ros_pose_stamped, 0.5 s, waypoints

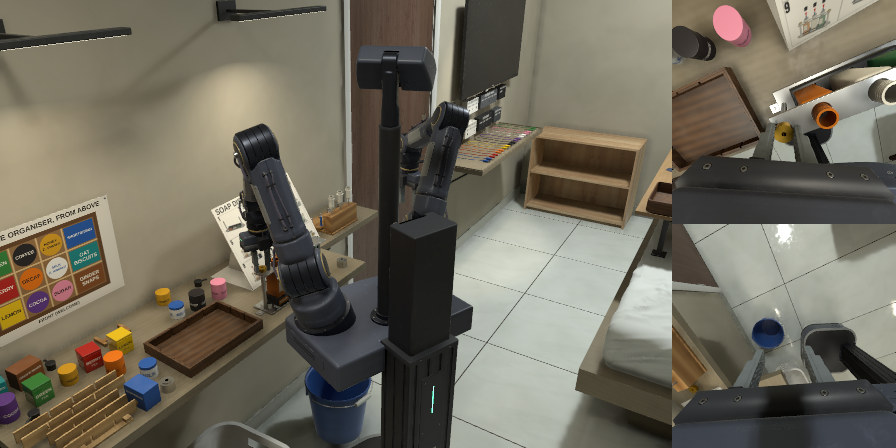R 401 -441 196, 0 1 -100, -100 -4 0, 55. L 350 181 152, 0 0 -100, -14 -99 0, 25. Base. Camera -1052 829 982, 76 -50 -41, -56 -83 -2
right_pose: {position: {x: 0.4015, y: -0.4407, z: 0.1960}, orientation: {x: -0.722, y: 0.692, z: 0.001, w: 0.002}}
right_gripper: {position: 0.0551}
left_pose: {position: {x: 0.3503, y: 0.1813, z: 0.1522}, orientation: {x: 0.998, y: -0.068, z: -0.001, w: 0.000}}
left_gripper: {position: 0.0250}
base: {forward: 0.0000, left: 0.0000, turn_left: 0.000}

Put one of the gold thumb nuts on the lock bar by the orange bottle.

right_pose: {position: {x: 0.4016, y: -0.4406, z: 0.1960}, orientation: {x: -0.722, y: 0.692, z: 0.001, w: 0.002}}
left_pose: {position: {x: 0.3508, y: 0.1818, z: 0.1508}, orientation: {x: 0.816, y: -0.578, z: -0.002, w: 0.000}}
left_gripper: {position: 0.0000}
